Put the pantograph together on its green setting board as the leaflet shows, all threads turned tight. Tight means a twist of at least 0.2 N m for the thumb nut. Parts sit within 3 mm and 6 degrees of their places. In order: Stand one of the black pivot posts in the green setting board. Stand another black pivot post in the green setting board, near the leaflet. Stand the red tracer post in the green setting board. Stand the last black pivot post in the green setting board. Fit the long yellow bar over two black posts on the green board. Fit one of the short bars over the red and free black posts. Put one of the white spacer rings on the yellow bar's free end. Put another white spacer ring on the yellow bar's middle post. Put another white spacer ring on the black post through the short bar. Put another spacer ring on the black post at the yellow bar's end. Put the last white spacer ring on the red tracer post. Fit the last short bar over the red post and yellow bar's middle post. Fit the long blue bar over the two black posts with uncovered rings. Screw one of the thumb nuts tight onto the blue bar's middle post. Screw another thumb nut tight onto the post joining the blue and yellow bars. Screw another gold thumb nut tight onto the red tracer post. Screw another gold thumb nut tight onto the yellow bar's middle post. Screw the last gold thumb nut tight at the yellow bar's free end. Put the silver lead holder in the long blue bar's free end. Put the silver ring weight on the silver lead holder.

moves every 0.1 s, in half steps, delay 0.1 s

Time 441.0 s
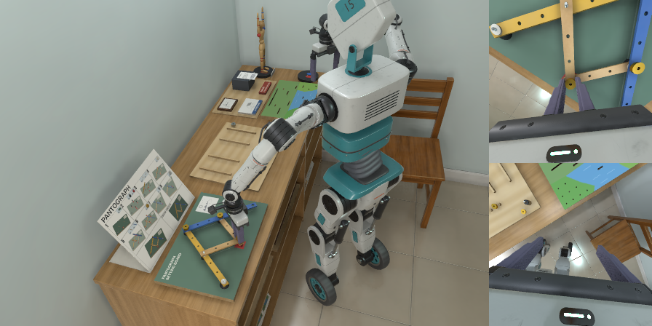C541 R576757693500600500585500553128e650701703 L468823503501600499464501593023e511695499

L500500500502616499500e525518483
L500500500500618500500
L500500500500618500500e522520484
L499500498500616500500
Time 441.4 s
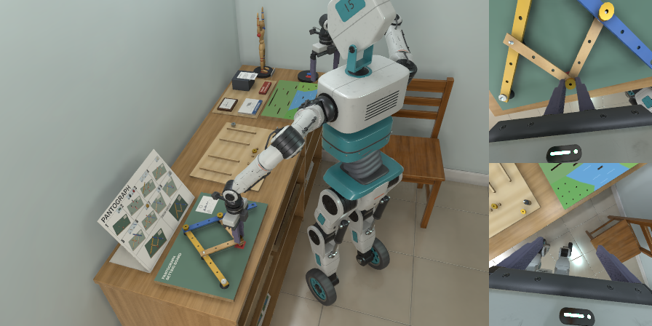C541 R577757693500600500585500553128e650701703 L468823503500600499560501580023e518700495

L499500498500616500500
L499500498500616500500e518516490
L498500501500618500500
L498500501500618500500
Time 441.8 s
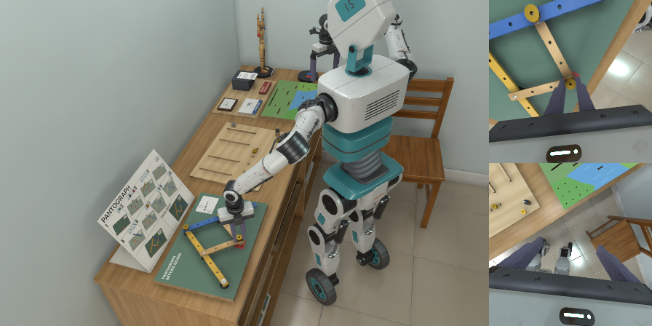C541 R577757693500600500585500553128e650701703 L468823503500600500599500514023e520703493

L498502501500616500500e514512492
L498502501501616502500
L500500500501614502510
L498500501500592500500e507514495
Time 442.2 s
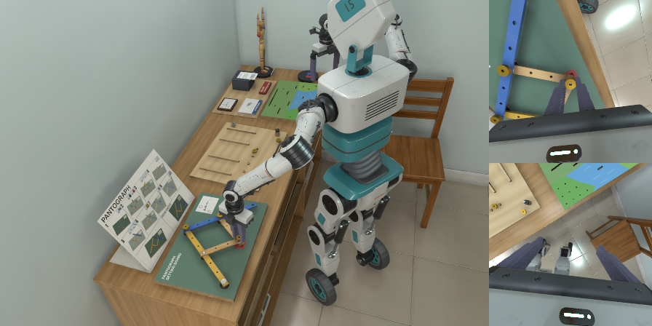C541 R577757693500600500585500553128e650701703 L468823503500600500565501424023e523706491

L498500501500558500500
L498500501501486502500
L502502499500416500500
L500500500500388500500e493488505
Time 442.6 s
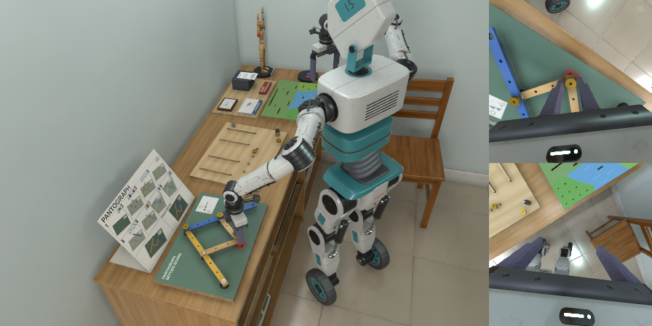C541 R576757693500600500585500553128e650701703 L467823503499600501544501410033e524707491

L499500498500384500500
L500500500500382500500e490486506
L500500500500382500500
L500500500500384500500e488486507
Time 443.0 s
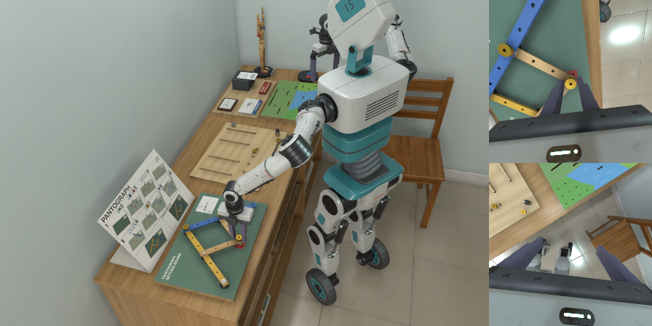C541 R577757693500600500585500553128e650701703 L468823503500600500597500477033e521704492

L500500500500384500500
L500500500500382500500e486486508
L500500500500382500500
L500500500500384500500e483484511
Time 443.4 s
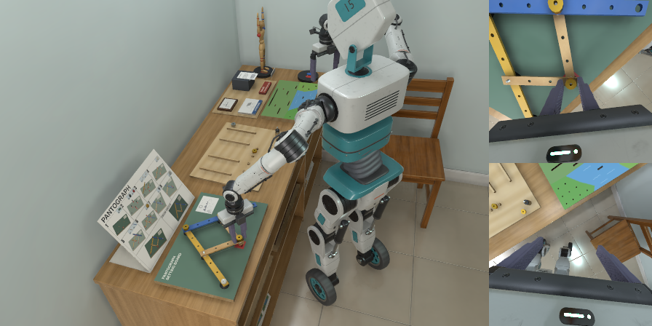C541 R576757693500600500585500553128e650701703 L468823503500600500579500562033e518701494

L500500500500384500500
L500500500500384500500e482482514
L502500499500384500500
L500500500500382500500e479482517
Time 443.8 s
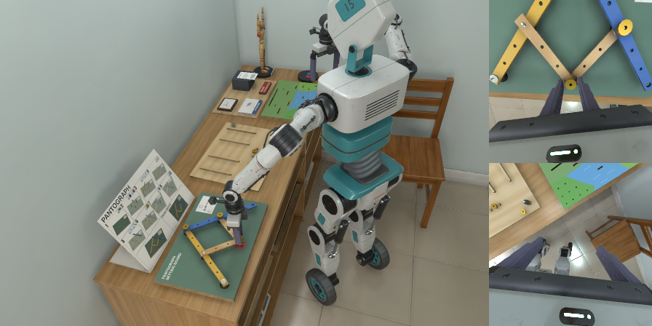C541 R577757693500600500585500553128e650701703 L468823503500600500501500600033e514697497

L500500500500382500500
L500500500500384500500e474482522
L500500500500384500500
L500500500500384500500e473484524
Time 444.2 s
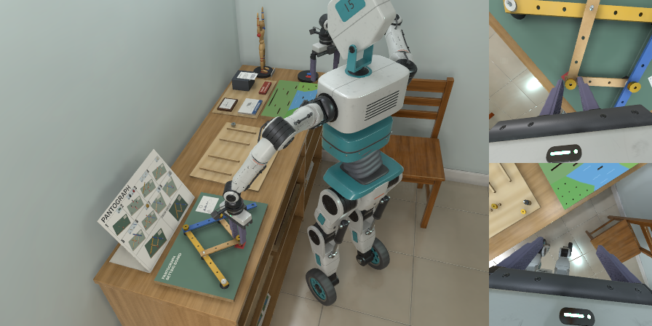C541 R577757693500600500585500553128e650701703 L468823503500600500416500554033e507692503

L500500500499384498500
L501500502499384498500e472486527
L500500500500388500486
L501500502500408500500
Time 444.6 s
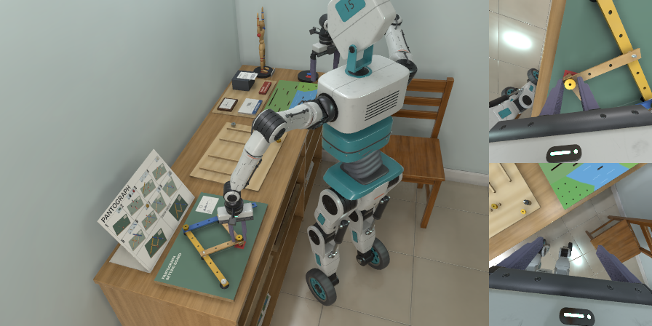C541 R576757693500600500585500553128e650701703 L468823503501600500402501478033e503689507

L500500500500434500500
L500500500500466500500
L500500500500490500500
hold
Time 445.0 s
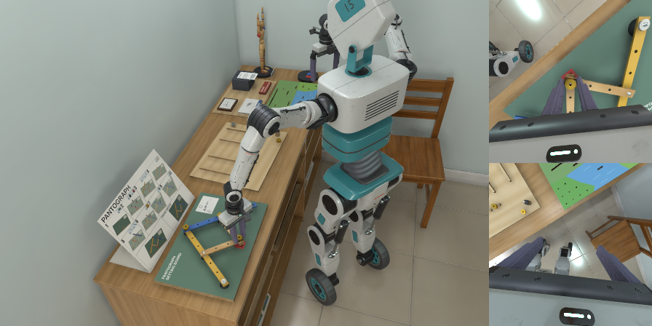C541 R576757693500600500585500553128e650701703 L468823503500600501426500433025e499688511

hold
L500500500500502500492
hold
L500500500500500500500
hold
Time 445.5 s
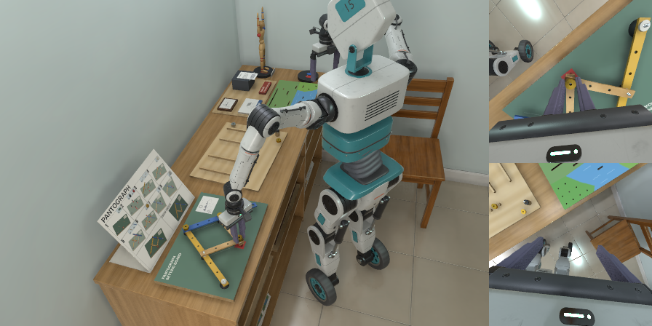C541 R577757693500600500585500553128e650701703 L468823503500600500426500433025e499688511

hold
L500500500500550500500e515506483
L500500500500600500500
L500500500500616500500
L500500500500616500500e533516469
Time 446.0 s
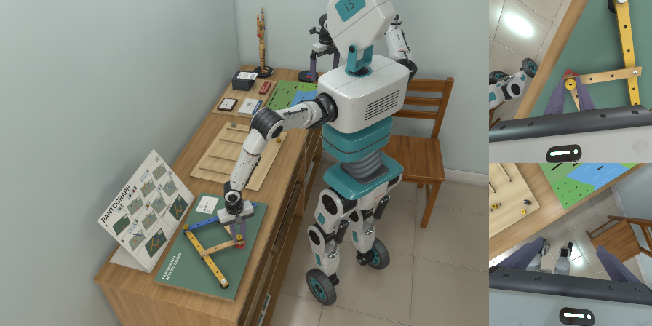C541 R577757693500600500585500553128e650701703 L468823503501600500403501475025e501689508

L500500500500616500500
L499500498503616501500
L499500498503616501500
L500500500500616500500e528518478
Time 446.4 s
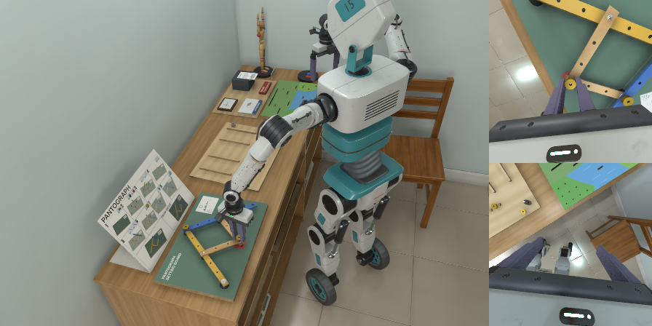C541 R577757693500600500585500553128e650701703 L468823503501600500420500560025e508692502

L500500500498616501500
L500500500500616500500
L499500498502616499500e526524478
L499500498500616500500
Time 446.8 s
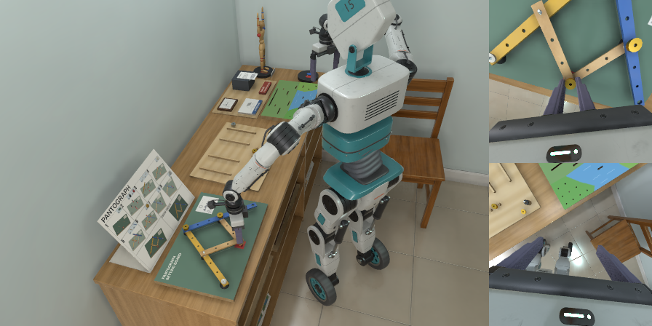C541 R576757693500600500585500553128e650701703 L468823503501600500508500600025e515698497

L500500500501618502500
L500500500500618500500e522518486
L499500498500616500500
L499500498500616500500
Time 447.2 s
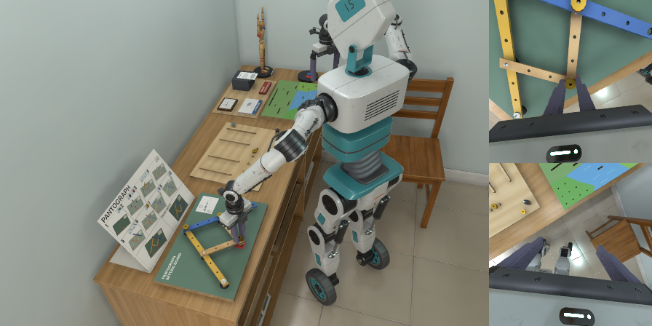C541 R577757693500600500585500553128e650701703 L468823503500600500583500556025e519702494

L500500500500618500500e515518489
L498500501500618500500
L498500501500616500500
L500500500500616500500e510516494
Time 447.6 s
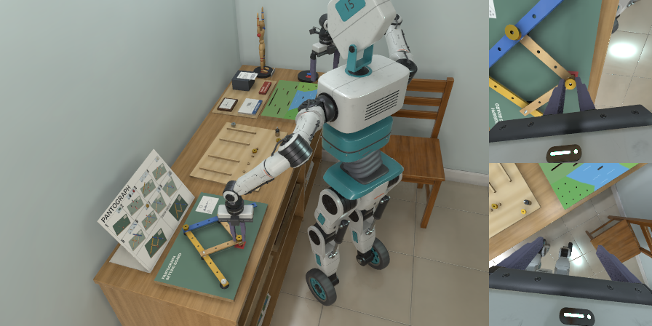C541 R577757693500600500585500553128e650701703 L468823503500600500598500480025e521704492

L500500500501618502500
L500500500501614502510
L500500500500592500508e507508497
L498500501500558500500
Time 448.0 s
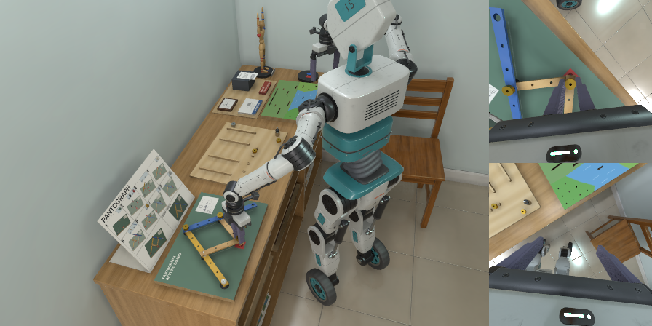C541 R577757693500600500585500553128e650701703 L468823503499600501549501413025e524707491

L500500500500484500500
L500500500500416500500e493492503
L500500500500388500500
L500500500500384500500e487492505
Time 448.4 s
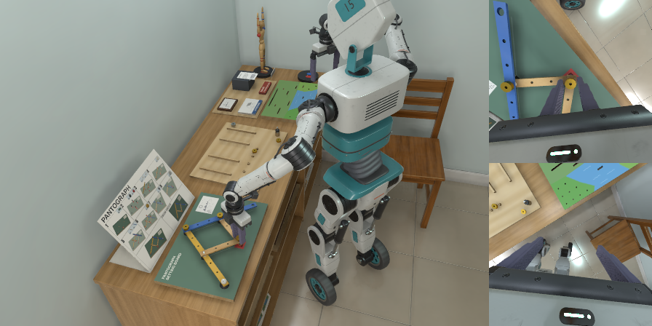C541 R576757693500600500585500553128e650701703 L467823503499600501570501429033e524707491

L500500500500384500500
L500500500500382500500e490488506
L500500500500382500500
L500500500500384500500e486488508
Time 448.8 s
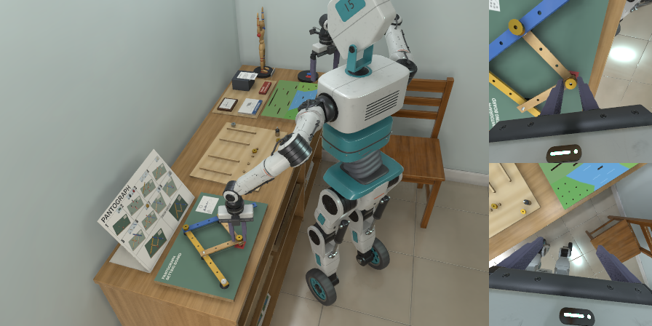C541 R577757693500600500585500553128e650701703 L468823503499600500599501510033e521704492

L500500500500384500500
L500500500500382500500e484488509
L500500500500382500500
L500500500500384500500
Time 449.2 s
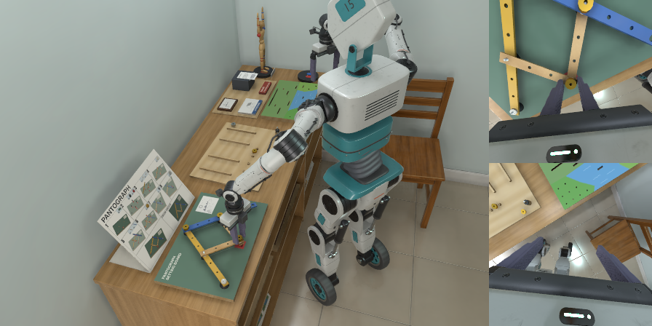C541 R577757693500600500585500553128e650701703 L468823503500600500544500590033e517700495

L500500500500384500500e482482514
L500500500498384501500
L500500500500384500500e479480517
L500500500500382500500e479482517
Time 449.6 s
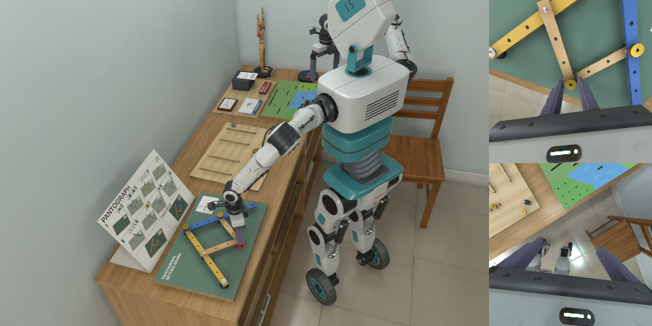C541 R577757693500600500585500553128e650701703 L468823503501600500468501595033e513697498

L500500500500382500500
L501500502500384500500e474482522
L500500500500384500500
L500500500500384500500e473484524
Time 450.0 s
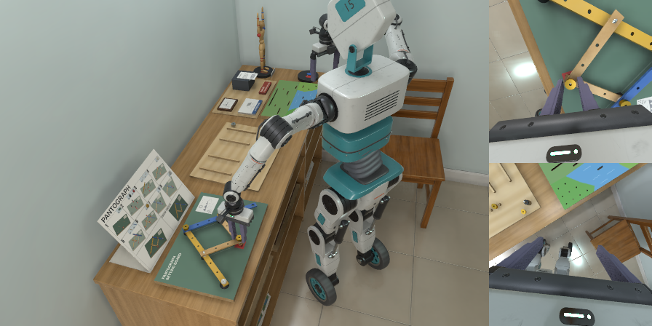C541 R576757693500600500585500553128e650701703 L468823503500600500406500534033e508693502

L500500500500384500500
L500500500500388500487
L500500500499408498500e480492519
L500500500499434498500
